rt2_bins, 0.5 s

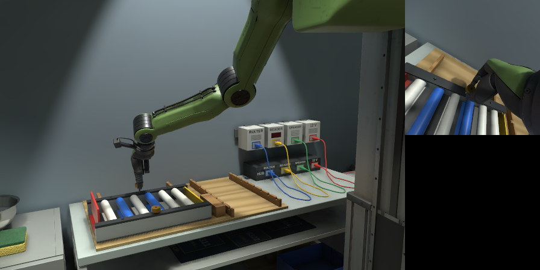R 380 -575 91, 0 0 -100, 5 -100 0, 9, tips 15 31 124, 15 65 125, 7 45 63, -10 42 56. Base. Camera 438 504 437, -24 -95 -18, -97 25 -3

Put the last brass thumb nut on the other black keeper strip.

0 128 128 120 128 129 146 255 128 128 128 128 128 128 128 128 128 128 128 128 128 128 128
